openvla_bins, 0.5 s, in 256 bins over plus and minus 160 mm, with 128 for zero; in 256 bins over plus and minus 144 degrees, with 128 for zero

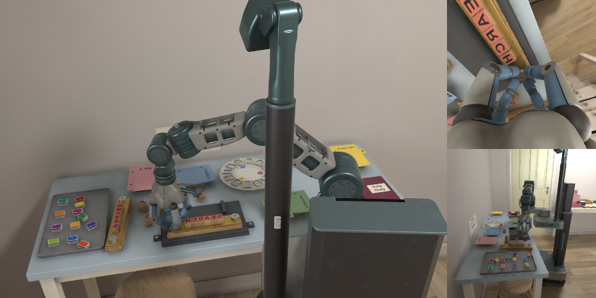R -156 223 1318, 4 85 52, -90 26 -34, 18, tips 0 -19 157, 18 0 157, 0 18 157, -18 0 157. Base. Camera 920, -4 -86 -52

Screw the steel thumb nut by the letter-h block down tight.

128 128 128 130 174 156 5 128 128 128 128 128 128 128 128 127 128 128 128 128 128 128
